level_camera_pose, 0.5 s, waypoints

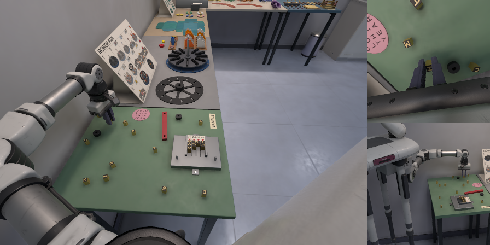R -316 518 515, 0 100 -1, -29 -1 -96, 13. Base. Camera 573, 0 72 69, 100 0 0
R421629379500600499471499404013 B500500500

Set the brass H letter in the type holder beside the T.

R446622369501600499440500420010
